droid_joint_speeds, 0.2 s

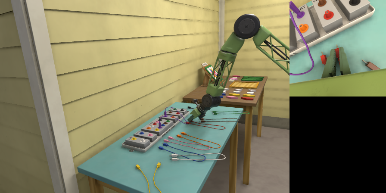R joints -6 41 121 30 -29 167, 899 33 827, 69 -17 -71, -24 -97 0, 11. Torso joints 554. Base. Camera 361 1349 1400, 54 -80 -26, -84 -54 -8

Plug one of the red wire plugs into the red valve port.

[0.08, -0.18, -0.11, -0.18, 0.44, -0.10, 1.00, -0.001, 0.000, 0.000, 0.00]
